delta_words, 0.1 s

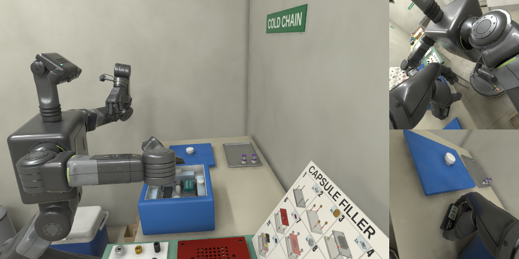R -129 609 969, 0 100 0, 76 0 65, 52, tips 16 1 124, 15 92 125, 6 44 74, -10 41 66, -22 39 59. L -386 327 1050, 0 100 0, 20 0 98, 27, tips 15 -25 125, 23 -68 126, 6 -68 126, -10 -40 66, -22 -39 60. Base. Camera 628, -2 36 93, 100 6 0

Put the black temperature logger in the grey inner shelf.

R right 0 close 15t499507501i500494501m500500499r500500498l500500500 L right 0 tipaway 0 open 1t500500500i500500500m500500500r500500499l500500500 B500500500
